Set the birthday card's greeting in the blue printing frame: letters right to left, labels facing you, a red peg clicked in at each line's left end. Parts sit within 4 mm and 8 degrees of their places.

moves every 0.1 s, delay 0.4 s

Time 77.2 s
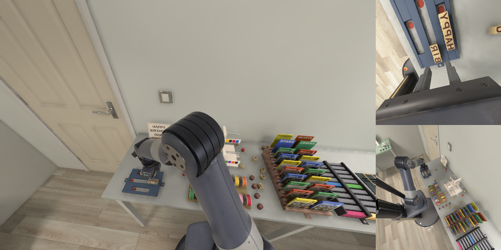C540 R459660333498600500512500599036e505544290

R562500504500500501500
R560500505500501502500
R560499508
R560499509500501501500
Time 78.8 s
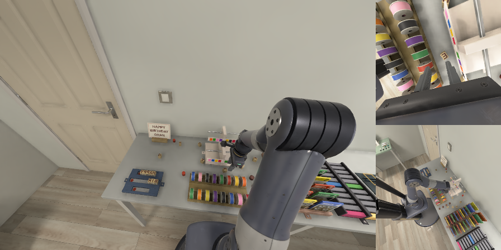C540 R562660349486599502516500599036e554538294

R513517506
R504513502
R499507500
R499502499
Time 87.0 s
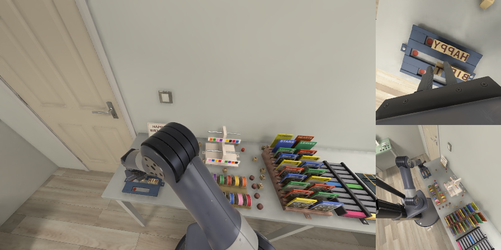C540 R437670335491598515584500554026e492553291

R501507499
R501505499
R501502499
hold
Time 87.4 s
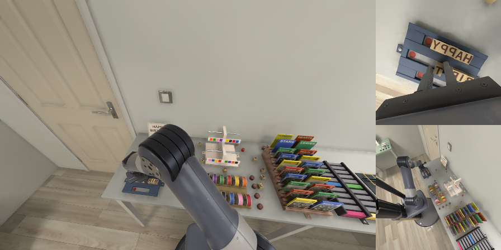C540 R437675335491598515584500554026e490555293

hold
R501500499500500500510
R501500499500500500508
R501499499
R501497500
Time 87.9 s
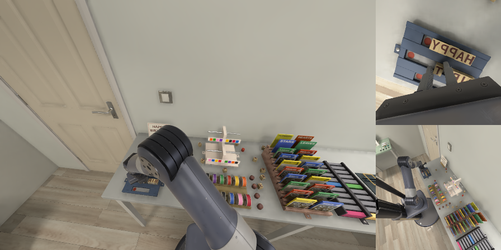C540 R437677335491598515584500554026e489556293

R501494500
R501489500
R505482501
R512478504501499499500
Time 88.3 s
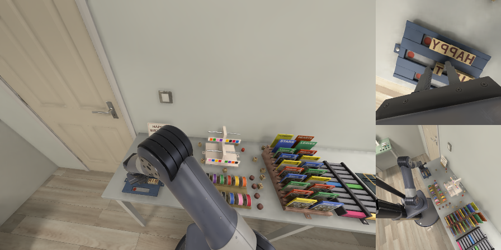C540 R437677334491598515584500554034e489556293

R526483509501497497500
R541492514501496495500
R551498518502495494500
R556499520502494494500
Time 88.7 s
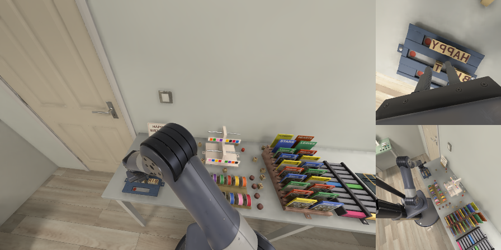C540 R438671335491598515584500554034e491554292

R557499520502495493500
R558499520502495493500
R558499520502494493500
R558499521502494493500
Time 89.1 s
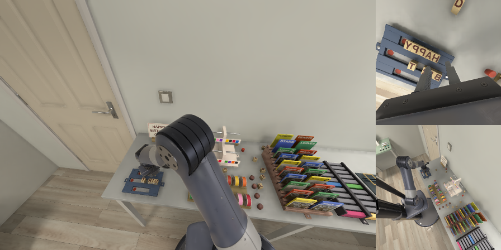C540 R456668342497598517580492559034e499549293

R558500521501495493500
R558499520501495493500
R558499520501495492500
R557499520502495492500
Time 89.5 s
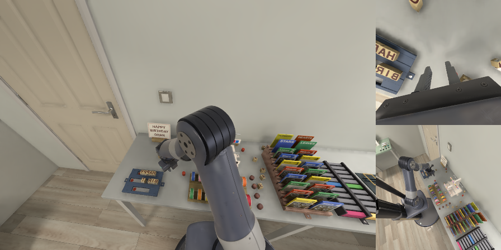C540 R481668351505598520574483566034e509545296

R554499519502495493500
R547499516501496494500
R532499511500497496500
R517500506500498498500
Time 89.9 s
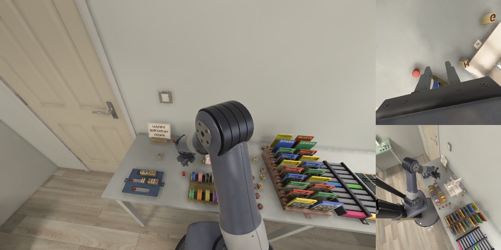C540 R505668360513597522566475571034e519544300

R507500502
hold
R500499500
hold
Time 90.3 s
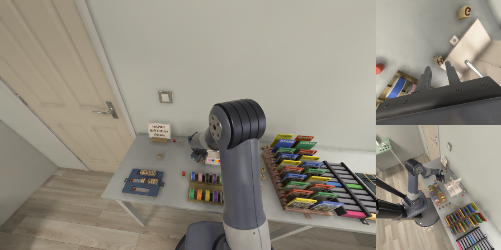C540 R522668366519595523560470574034e526544304

hold
hold
hold
R500500499
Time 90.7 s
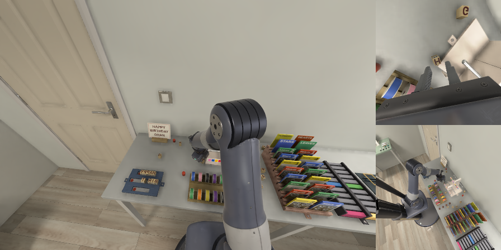C540 R523668367519595524560470574034e527544304

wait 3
R501504502493502498492
R500509504487504497500
R500514504486504497500
R502516503488503498500
R504516502493502499500
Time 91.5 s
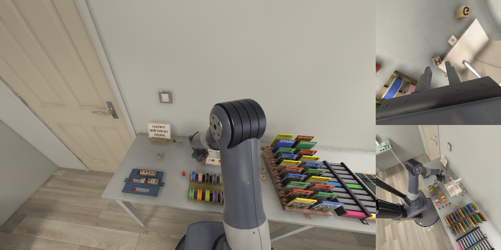C540 R523668367520595522560470574034e527545304

R504515500
R503511499
R502506499
hold
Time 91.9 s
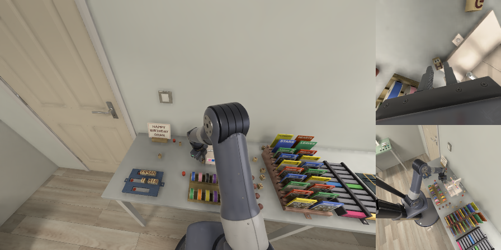C540 R523675369524597503563482576026e525552314

hold
hold
R501499499500500500474
hold
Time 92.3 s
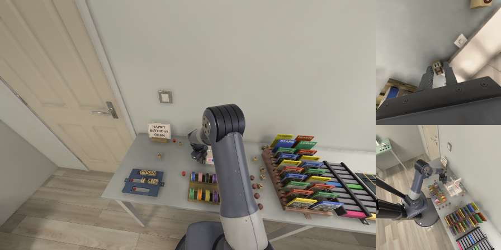C540 R524679369524597502563483576026e524555317

hold
hold
R499499499
R497499499500498500500
R491497497499494501500
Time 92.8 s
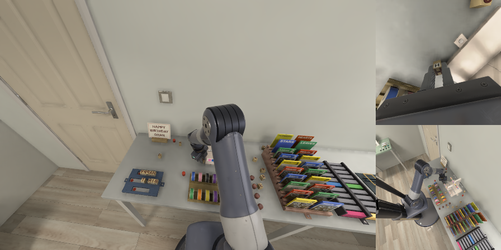C540 R524679369525597502563483576017e524555317

R482495494498489502500
R473492491497484502500
R465490488496479503500
R461488486495475503500
R459488486496474502500
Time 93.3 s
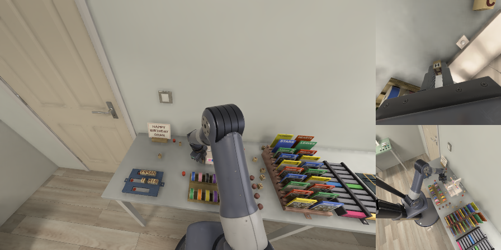C540 R522678368524597502560483578017e524555317

R459489486497474502500
R459489486498475502500
R459490487498474502500
R459491487498474502500
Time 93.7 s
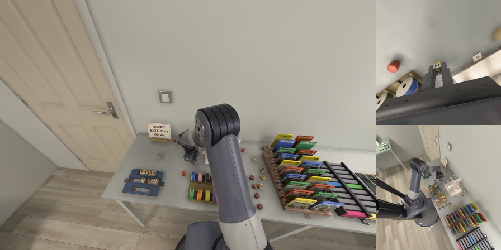C540 R508675364520598503534490593017e518552312

R460493487498473502500
R461494487498473501500
R460495487499473501500
R459496488499473501500
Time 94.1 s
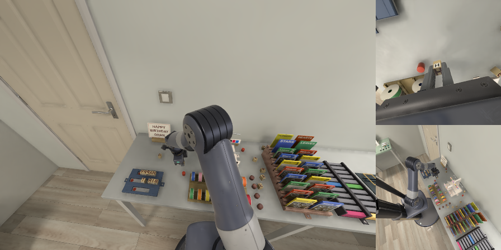C540 R490670358516598507496494600017e511550305

R460496488499473501500
R462496489500475500500
R464496489501477500500
R466496489501478499500
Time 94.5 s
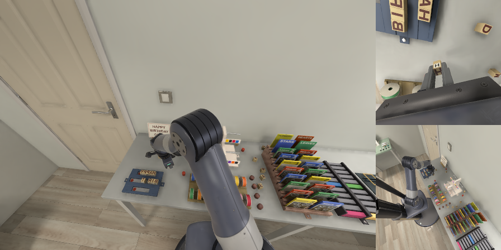C540 R472668352511599510457496590017e504550300

R467497489501479499500
R467498487501479500500
R466499485501480500500
R467500484501480500500
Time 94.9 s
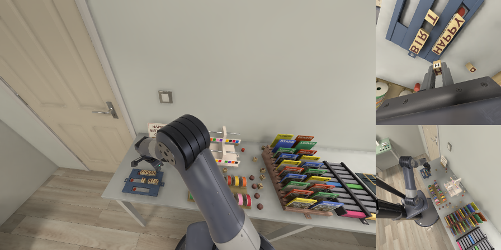C540 R455666347507599513426497567017e498552297

R470503484501480500500
R476506486500482499500
R484506490500486498500
R493505494500491498500
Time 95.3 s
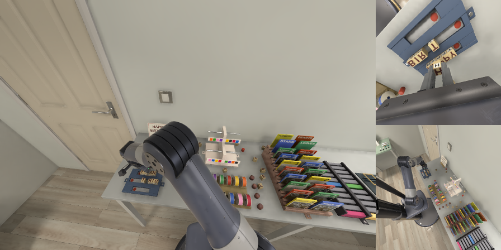C540 R440665342504599516409497541017e491554293

R498503497500496499500
hold
R501499500
R501499500500500500500
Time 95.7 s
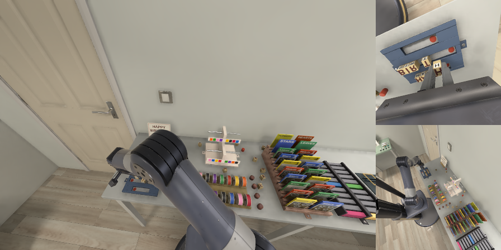C540 R429668336502598518401499515017e486558291

R501499500
R501501500
R501505499
R501509499
R501511499
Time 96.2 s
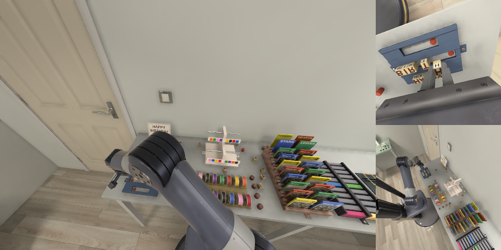C540 R428669335502598518401500512017e485559290

R501511500
R501510500
R501507500
R501506499
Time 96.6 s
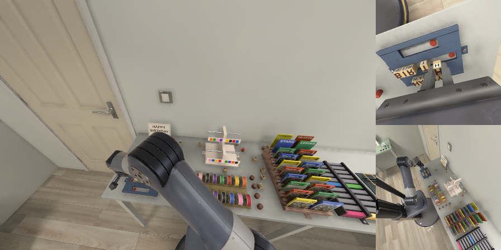C540 R428672335502598518401500512017e484560291

R501504499
hold
hold
R500499500
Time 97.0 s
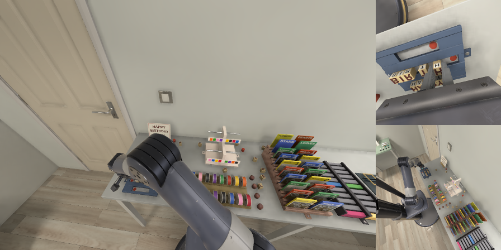C540 R429676335502598518401500512017e482562292

hold
R501500500
R501501499
R501501499
hold
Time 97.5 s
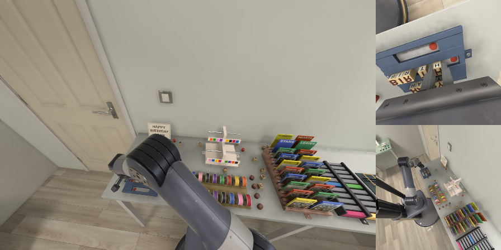C540 R428677335502598518401500512017e482562292

R501500500
hold
hold
R501499500500500500510
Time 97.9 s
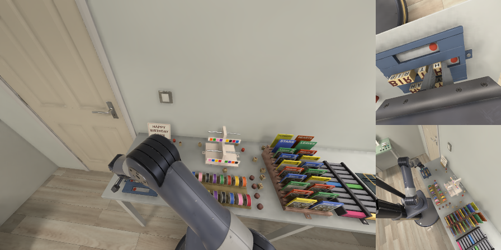C540 R428677335502598518401500512017e481563292

R501498500500500500508
hold
R500497500
R500494499
R501490500
R503481502499502500500
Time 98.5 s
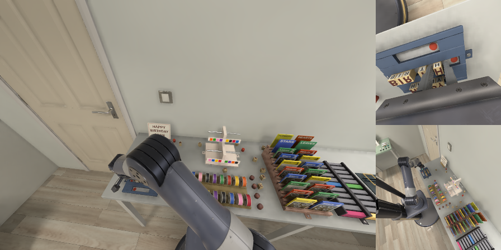C540 R429677335502598518401500512027e482563292

R505475506499507501500
R511481516499518503500
R517491526498529505500
R521497534497538506500
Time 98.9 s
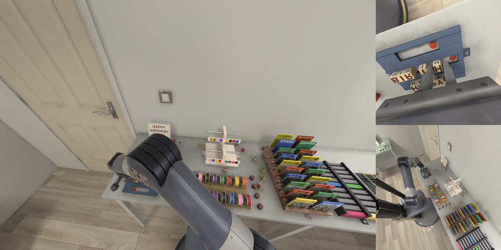C540 R429674335502598518401500512025e482561292

R523499537496542506500
R525500538496543505500
R525500538496543505500
R524499538496544504500
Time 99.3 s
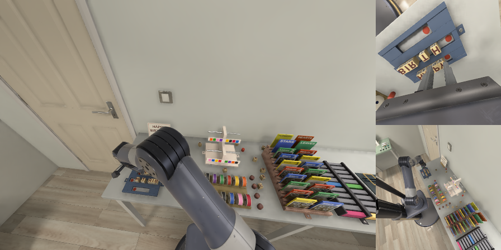C540 R434667344502599514410495543025e487559294

R524499538496543503500
R522499535497540502500
R520500530497535501500
R514499521498524501500
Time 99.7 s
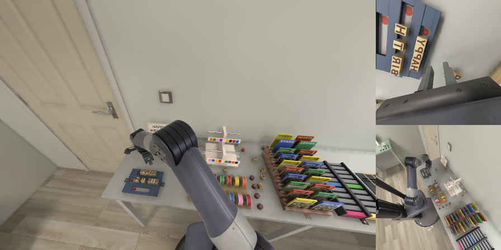C540 R444667361501600507455495589025e492562305

R507499511499513500500
R503499503500505500500
hold
hold
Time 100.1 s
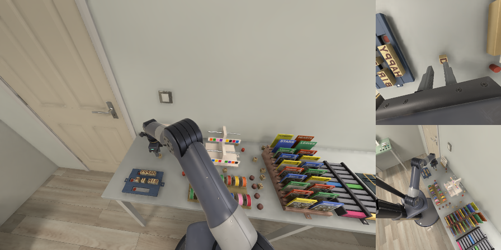C540 R452667375500600500510500599025e497568314

R500499499500500500500
hold
hold
R500503500500500500510
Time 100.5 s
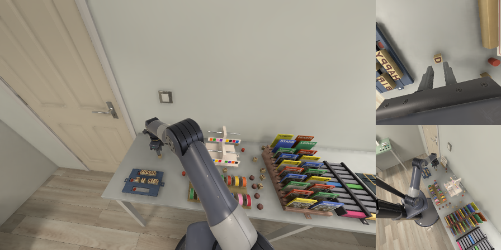C540 R454667377500600500518500598025e498569317

R500508500500501500500
R500514500
R500517500
R501518499
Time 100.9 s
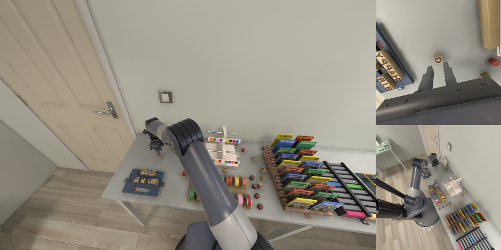C540 R453667377500600500518500598025e498569317

R501516499
R501511499
R501506499
hold
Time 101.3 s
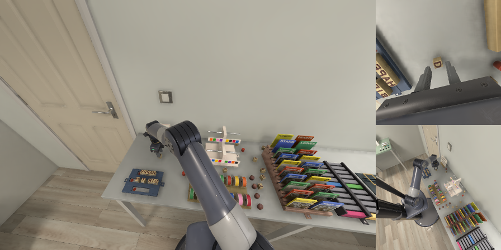C540 R453674378500600500519500598035e496572318

hold
R500499500
hold
hold
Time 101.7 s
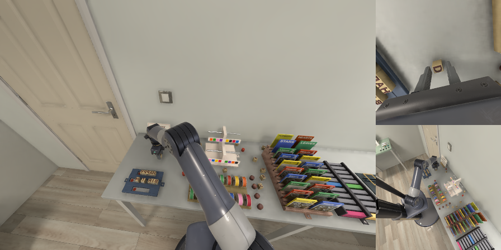C540 R453679377500600500519500598035e496575319

R501499499501500500465
hold
hold
hold
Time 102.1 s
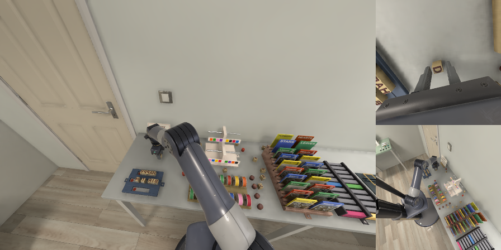C540 R453679378500600500519500598035e496575320

hold
hold
R501498499
R501494499
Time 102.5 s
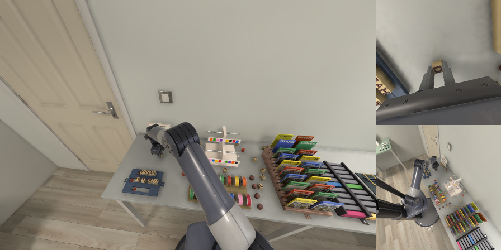C540 R453679378500600500519500598021e495575319

R501488499500501500500
R500477498500502500500
R499468497500505500500
R495471492500514500500
R491480487500525500500
R488490482500535500500
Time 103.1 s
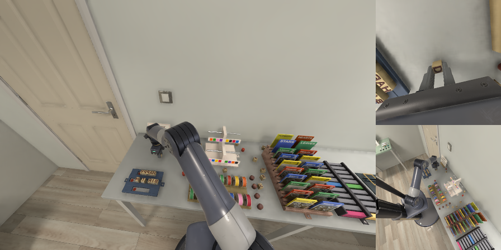C540 R453677377500600500519500598021e496574319

R487497480500541500500
R485499479500544500500
R485499478500544501500
R485499478500545501500
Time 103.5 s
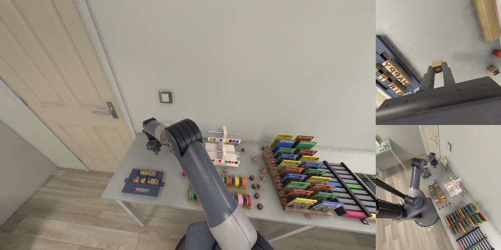C540 R451665375500600500540499592021e497568315

R485499478500545500500
R485499478500545500500
R485499478500545500500
R485499479500545500500
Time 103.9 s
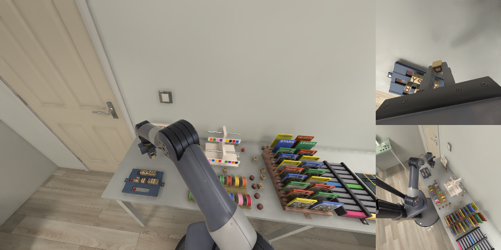C540 R444665366500600500586500551021e494566310

R485500479500544500500
R485499478500544501500
R486499478501545501500
R485499479500545500500
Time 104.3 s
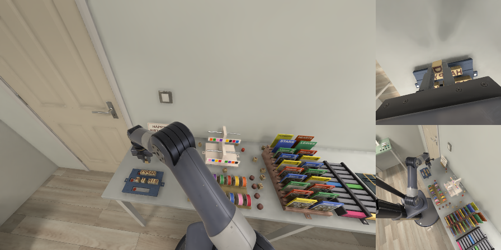C540 R438665357500600500599500486021e491564306

R485499479500545500500
R486499479500544500500
R486499479500542500500
R489503484500533500500
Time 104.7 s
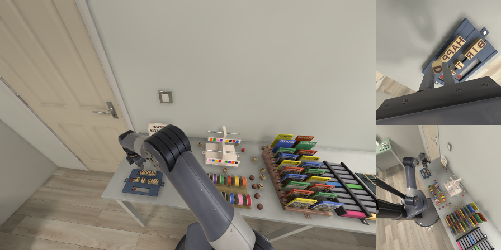C540 R431665347500600500569500428021e487563301

R493507489500523500500
R497508494500512500500
R499507498500504500500
R501504500
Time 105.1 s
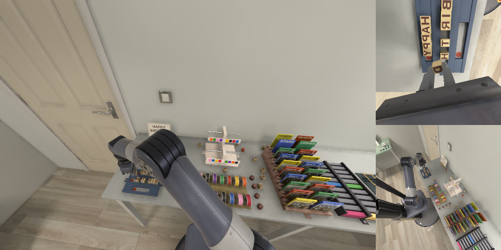C540 R424665339500600500511500401021e484563297

hold
hold
hold
hold
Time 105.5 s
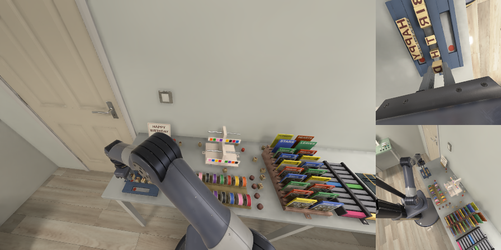C540 R422668336500600500489500401021e482565296

hold
R501505499500501500500
R502510498
R502512498
R501511499
R501510500
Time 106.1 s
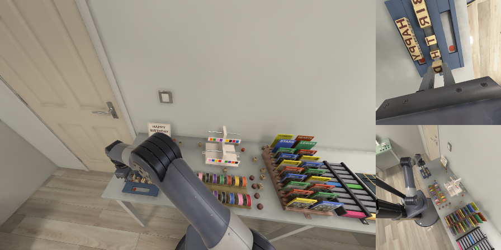C540 R422669336500600500489500401021e482565296

R503508500
R508506498
R513504497
R517500497
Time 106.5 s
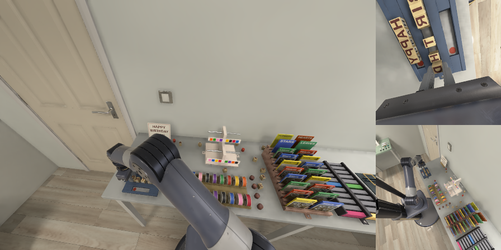C540 R422673335500600500489500401021e481567297

R519499496
R517499496
R513499497
R508501497
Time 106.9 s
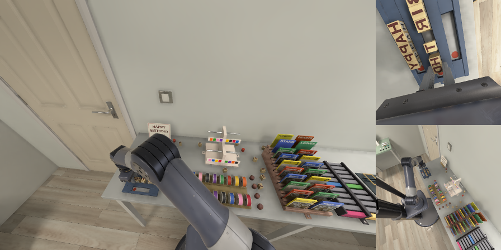C540 R425676335500600500489500401021e481566297

R503502498
hold
R501501498
hold
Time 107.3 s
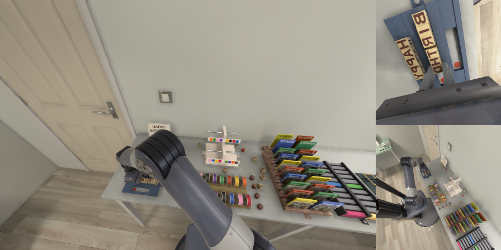C540 R432676335500600500489500401021e484563297

hold
R501500498500500500515
hold
R501499499
R501497500
R501493500
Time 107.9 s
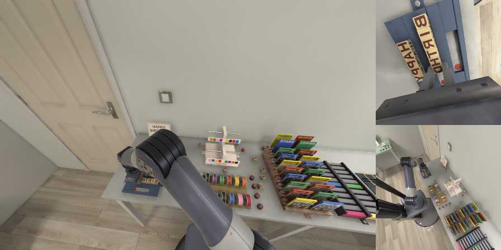C540 R432677335500600500489500401021e485563297

R501489500
R504483503500499500500
R511479507500498499500
R524484517501495497500
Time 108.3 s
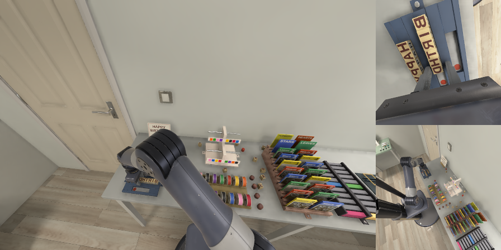C540 R433676334500600500489500401036e485563297

R537494528501492495500
R545499535501490493500
R549499538501488493500
R550499538500488493500
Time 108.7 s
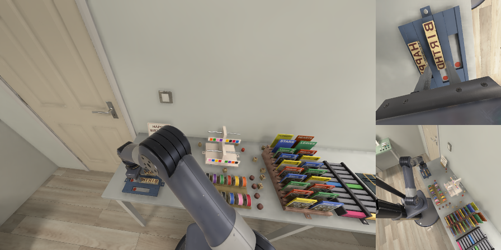C540 R436669337501600500491500400036e488559296

R550499539500489493500
R551499539501488492500
R551498539500488492500
R550499538500489492500
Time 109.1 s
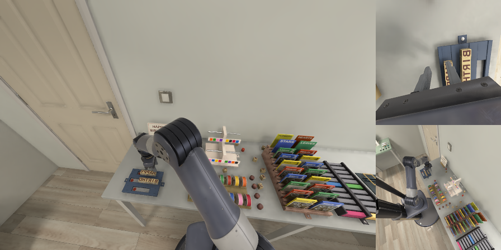C540 R455669352510599502507502400036e495558302

R551499539500489492500
R550499538499489493500
R549498538499489493500
R550499538499489492500
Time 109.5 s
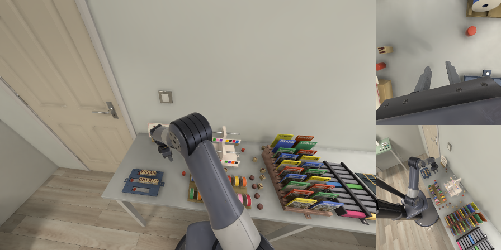C540 R477668370521598505524500403036e502559310

R549499538498489492500
R547499536498489492500
R541498530499491493500
R528498520499494496500
